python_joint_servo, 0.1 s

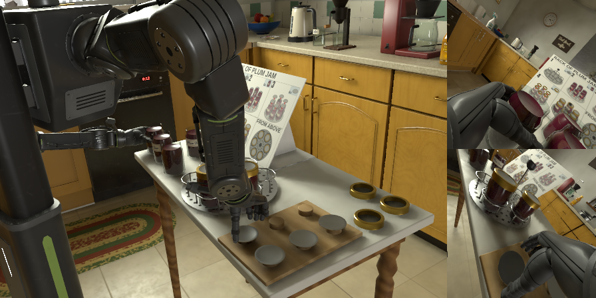R joints 52 112 -123 129 -56 -16 120, 194 -392 47, 0 1 -100, 97 25 0, 77, tips 13 -5 104, 18 83 105, 3 84 105, -11 84 102, -23 82 89. L joints -20 27 -7 100 -49 18 153, 438 188 56, 41 -90 -18, -91 -41 0, 77, tips 13 9 104, 18 -78 105, 3 -83 105, -10 -84 102, -23 -82 89. Torso joints 729. Base. Camera -354 -848 532, 68 62 -39, 65 -75 -7
right.servo_j([0.909, 1.946, -2.155, 2.258, -0.985, -0.280, 2.088])
right.gripper.move(0.077)
right.move_thumb(0.013, -0.005, 0.104)
right.move_index(0.018, 0.083, 0.105)
right.move_middle(0.003, 0.084, 0.105)
right.move_ring(-0.011, 0.084, 0.102)
right.move_little(-0.023, 0.082, 0.089)
left.servo_j([-0.350, 0.478, -0.118, 1.743, -0.854, 0.315, 2.675])
left.gripper.move(0.077)
left.move_thumb(0.013, 0.009, 0.104)
left.move_index(0.018, -0.078, 0.105)
left.move_middle(0.003, -0.083, 0.105)
left.move_ring(-0.010, -0.084, 0.102)
left.move_little(-0.023, -0.082, 0.089)
torso.move(0.729)
base.move(0.000, 0.000, 0.000)

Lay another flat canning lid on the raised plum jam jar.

right.servo_j([0.955, 1.872, -2.243, 2.201, -1.039, -0.335, 2.129])
right.move_thumb(0.013, -0.006, 0.104)
right.move_middle(0.003, 0.085, 0.105)
right.move_ring(-0.011, 0.085, 0.102)
right.move_little(-0.023, 0.083, 0.088)
left.servo_j([-0.350, 0.478, -0.117, 1.742, -0.854, 0.316, 2.674])
left.gripper.move(0.074)
left.move_thumb(0.013, 0.011, 0.104)
left.move_index(0.018, -0.073, 0.105)
left.move_middle(0.003, -0.078, 0.105)
left.move_ring(-0.010, -0.078, 0.102)
left.move_little(-0.023, -0.079, 0.091)
